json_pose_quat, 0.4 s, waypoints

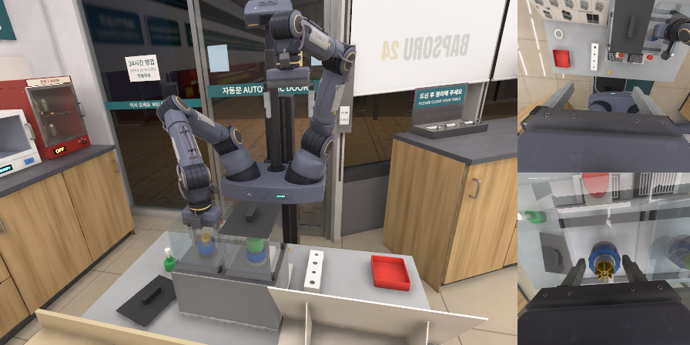R 559 -104 935, 0 0 -100, -1 100 0, 69. L 421 147 1310, 0 0 -100, 0 -100 0, 110. Base. Camera 1234 289 1460, -89 -27 -37, -26 96 -7
{"right": {"position": [0.559, -0.104, 0.935], "rotation": [0.000, -0.005, 1.000, -0.002], "gripper": 0.069}, "left": {"position": [0.421, 0.147, 1.310], "rotation": [0.000, -1.000, 0.000, 0.001], "gripper": 0.110}, "base": [0.000, 0.000, 0.000]}

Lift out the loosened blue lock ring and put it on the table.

{"right": {"position": [0.560, -0.104, 0.934], "rotation": [0.002, 0.415, 0.910, -0.004]}, "left": {"position": [0.421, 0.148, 1.310]}}
